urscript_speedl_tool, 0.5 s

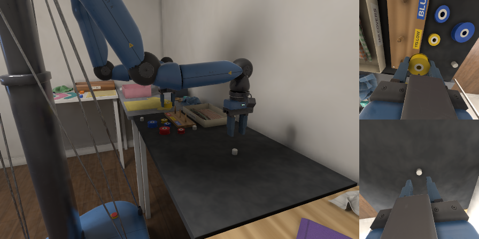R 206 288 703, 0 100 0, 94 0 33, 38. L -72 293 1137, -1 100 0, -94 0 -34, 50. Base. Camera 1151, 0 32 95, 100 1 0

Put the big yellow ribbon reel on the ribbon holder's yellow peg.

speedl(in_tool([0.000, 0.000, 0.000, 0.00, 0.00, 0.00]), a=5) # right
rq_move(152) # right
speedl(in_tool([0.071, -0.096, -0.002, 0.00, 0.00, 0.00]), a=5) # left
rq_move(134) # left
set_base([0.000, 0.000, 0.000])
